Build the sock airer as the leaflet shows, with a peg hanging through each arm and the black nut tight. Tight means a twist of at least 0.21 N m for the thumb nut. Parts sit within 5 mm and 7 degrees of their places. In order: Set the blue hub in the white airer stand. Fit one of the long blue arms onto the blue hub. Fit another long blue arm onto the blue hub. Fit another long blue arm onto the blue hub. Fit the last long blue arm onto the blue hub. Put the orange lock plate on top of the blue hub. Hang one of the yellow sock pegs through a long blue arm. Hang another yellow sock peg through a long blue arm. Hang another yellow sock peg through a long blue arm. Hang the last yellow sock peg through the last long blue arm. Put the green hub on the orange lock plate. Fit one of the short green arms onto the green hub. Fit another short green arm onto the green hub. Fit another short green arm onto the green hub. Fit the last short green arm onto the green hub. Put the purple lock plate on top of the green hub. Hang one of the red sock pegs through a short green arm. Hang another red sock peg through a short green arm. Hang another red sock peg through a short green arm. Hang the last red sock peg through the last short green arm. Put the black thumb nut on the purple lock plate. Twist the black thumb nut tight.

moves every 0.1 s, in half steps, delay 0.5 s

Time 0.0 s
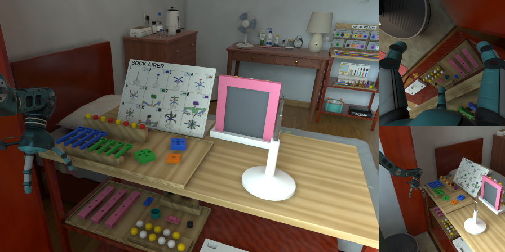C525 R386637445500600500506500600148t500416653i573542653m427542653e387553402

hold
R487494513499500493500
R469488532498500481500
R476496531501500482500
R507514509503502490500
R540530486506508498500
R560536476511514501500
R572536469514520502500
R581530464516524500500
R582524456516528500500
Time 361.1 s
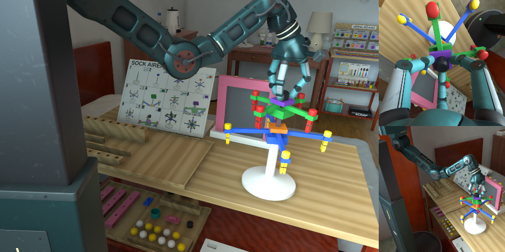C525 R568564444500600500400500502036t500473653i523513653m477513653e496537426

R500502500499614501500m509495495
R500500500500616500500t500509496i490494495
R499500499499604499500t500510496i489493494m510494495
R497500500499592499500t500511496i487492494m512493495
R499500501500576500500t500509496i490494495m510494495
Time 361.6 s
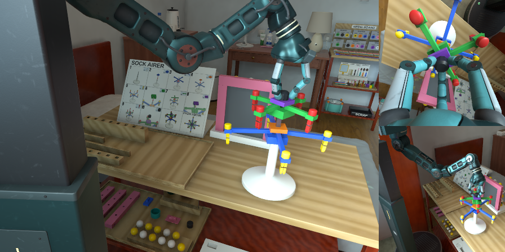C525 R568563444500600500409500542026t500478653i519511653m481511653e496535429

R499498499500542500500t500508497i491494496m509495496
R499498499500514500500
hold
Rt500509496i489493495m510494495
Rt500511496i488492494m512493495
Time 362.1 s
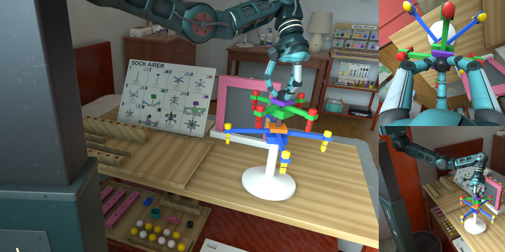C525 R568564444501600500482500598025t500479653i518510652m482511652e504518435

Rt500507497i492495496m508495496
R497500500500496500500t500502499i498498499m502499499
R497500500500490500500t500499500i501500500m499500500
R497500500500478500500t500498500i501501500m499501500
R499500501500460500500t500498500i502501500m499501500
R499500501501426501500t500498500i502501500m498501500
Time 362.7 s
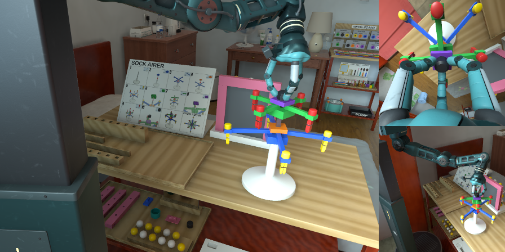C525 R568564444500600500494500600025t500479653i518511653m482511652e506511436

R500500500500396500500t500496500i503502500m497502500
R499500499500384500500
R499500499500382500500i502501500
R500498497500382500500
R500498497500392497500
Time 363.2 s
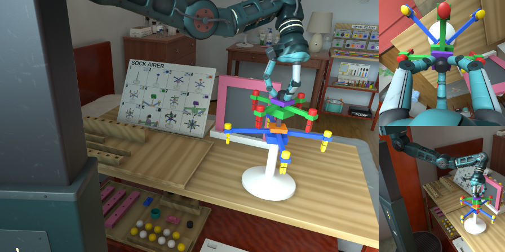C525 R568564444500600500477500597030t500477653i520511653m480512653e504517435

R501500499500436497500t500501500
R500500500500478500500
R500500500
hold
Rt500504500i496498500m504498500
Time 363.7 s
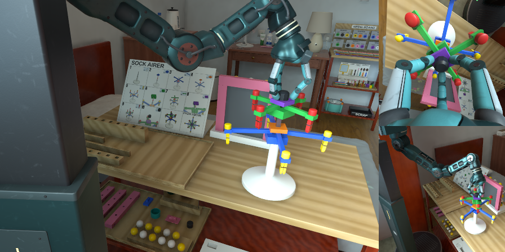C525 R568564444499600500405499530037t500473653i523513653m477514653e496535428

R499500499500504500500t500506500i495497500m505497500
R499500499500512500500t500506500i495497500m505497500
R499500501500522500500i495497500m505497500
R499500501500540500500t500503499i497498499m503498499
R497500500500574500500t500507497i492496496m507496496
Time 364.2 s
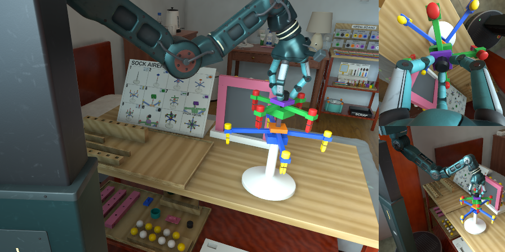C525 R568564444500600500400500501037t500474653i523513653m477514653e496537426

R497502500500604500500t500509496i490494495m510494495
R499500501499616501500i490494495m510494495
R499500501499614501500t500510496i489494495m511494495
R499500501500602500500t500511495i488493494m512493494
R499498501500592500500i487492493
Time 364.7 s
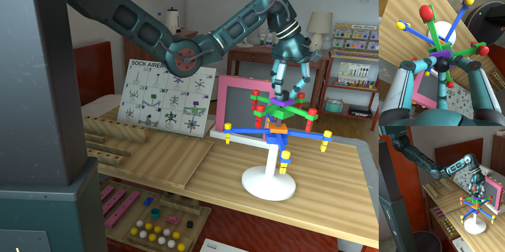C525 R568563444500600500402500519027t500478654i519511654m481511654e496536427

R499498501500574500500
R499498501500540500500
R499498501500512500500
hold
hold
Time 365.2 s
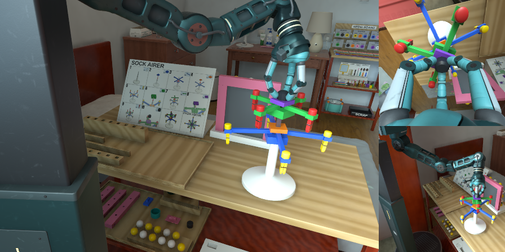C525 R568564444500600500461500592025t500479653i518510653m482510653e502522434

hold
R499498501500496500500t500507498i492495497m507495497
R499498501500490500500t500501500i499499500m501499500
R499498501500478500500t500499500i501500500m499500500
R499500501500462500500t500499500i501501500m499501500
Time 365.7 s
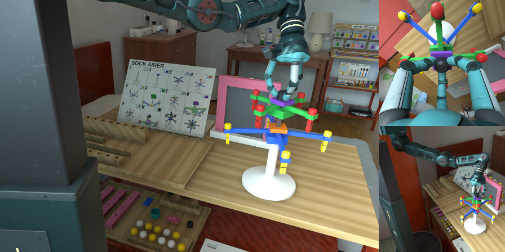C525 R568564444500600500494500600025t500479653i518510653m482510653e507511436

R499500501500430500500t500498499i501501499m498501499
R499500501500400500500t500498499i502501499m498501499
R499500499500386500500t500496500i504502500m497502500
R499500496500382500500t500497500i503502500
R500500497500382500500
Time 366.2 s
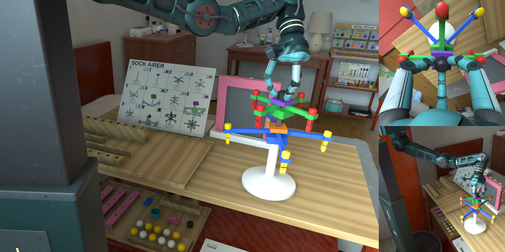C525 R568563444500600500482500598029t500477653i519511653m480511653e506514436

R500500497501390499500t500500499
R501500499500430497500t500501500
R500500500499474499500
R500500500500496500500
hold
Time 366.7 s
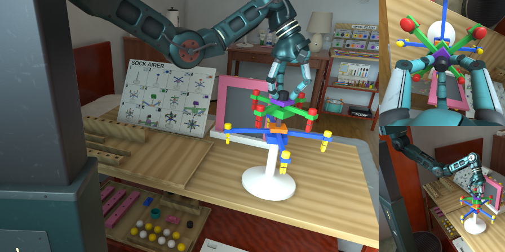C525 R568564444499600500414499552036t500473653i523513653m478513653e498532431

R499500499
hold
Rt500503500i497498500m503498500
R500500500500504500500t500506500i492496500m505497500
R499500501500510500500i495497500
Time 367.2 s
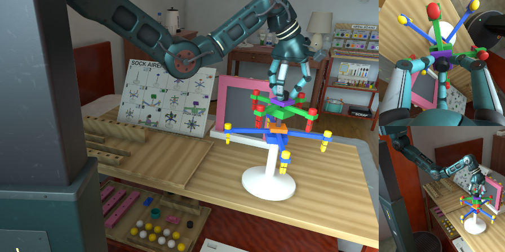C525 R569564444500600500400500501037t500473653i523514653m477513653e496537426

R499498501500522500500t500506500i495497500m505497500
R499500501500538500500t500503499i497498499m503498499
R499500501500570503500t500506497i492495496m508496496
R499500501500600503500t500510495i487492493m512493493
R499500501500614500500t500511495i487492493m513493493
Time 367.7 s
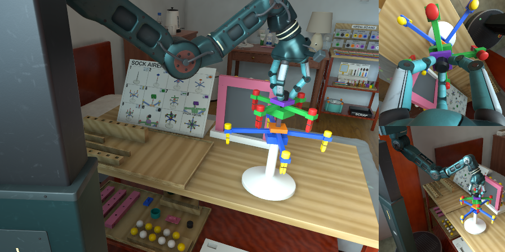C525 R568564444500600500400500503029t500477653i519511653m480511653e496537426

R500500503499616499500
R500498503497606500500
R500498503499594501500
R501498501500576500500t500509496i488493494m511493494
R500498500500542500500
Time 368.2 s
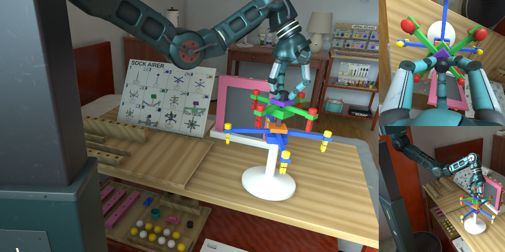C525 R568564444499600501420499560025t500479652i518510653m482511652e498533430

R500498500500514500500t500510496m512493494
hold
hold
R500498500500496500500t500506497i492495496m508495496
R500498500500490500500t500501499i498499499m502499499
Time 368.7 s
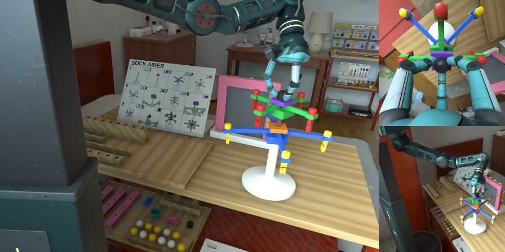C525 R568564444500600500491500600025t500479652i518510653m482510652e506513436

R499498501500478500500t500499500i501500500m499500500
R499498501500462500500t500499500i501501500m499501500
R500500503500430500500t500499500i501501500m498501500
R499500501500400500500t500498500i502501500m498501500
R497502500500384500500t500497500i503502500m497502500
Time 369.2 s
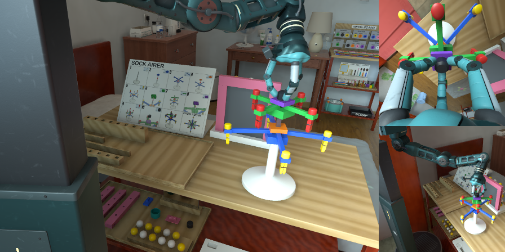C525 R568564444500600500492500600026t500478652i518510653m481511652e506511436

R499500499500382500500m498501500
R500500497500382500500
R502500496501390499500
R500500497501430499500
hold
